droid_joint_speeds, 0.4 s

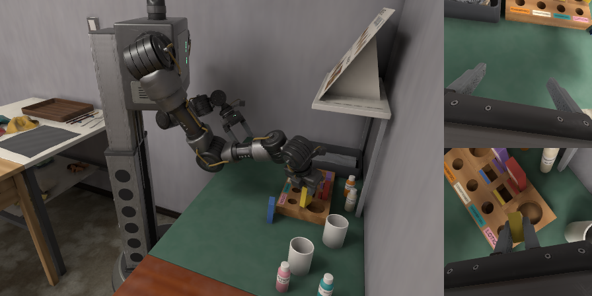R joints 24 -11 22 98 31 -105 -92, 571 -275 105, 36 35 -87, 69 -72 0, 18. L joints -13 2 -35 136 39 -81 -40, 374 87 123, 55 -35 -75, -53 -85 0, 110. Torso joints 797. Base. Camera 287 -1082 668, -1 89 -45, 100 1 1

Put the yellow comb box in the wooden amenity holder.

[0.21, -0.07, 0.03, -0.38, -0.21, -0.06, -0.32, 0.87, 0.00, 0.00, 0.00, 0.00, 0.00, 0.00, 0.00, 0.00, 0.000, 0.000, 0.000, 0.000]
